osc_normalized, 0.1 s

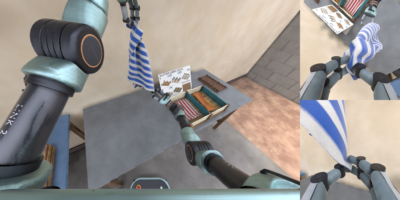R 703 -26 322, 65 73 21, 74 -67 8, 0, tips 0 -7 146, 12 3 147, -12 4 147. L 686 75 748, 37 -11 -92, -83 41 -38, 0, tips 0 7 145, 12 -7 145, -12 -4 147. Base. Head 0 48. Camera 132 0 852, 67 0 -74, 0 -100 0

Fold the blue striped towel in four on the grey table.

[-0.009, -0.024, 0.018, -0.096, -0.031, 0.036, 1.00, 0.000, 0.000, 0.000, 0.000, 0.000, 0.000, 0.000, 0.000, 0.000, 0.021, 0.017, -0.005, -0.014, -0.024, 0.013, 1.00, 0.000, 0.000, 0.000, 0.000, 0.000, 0.000, 0.000, 0.000, 0.000, 0.000, 0.000, 0.000, 0.000, 0.000]
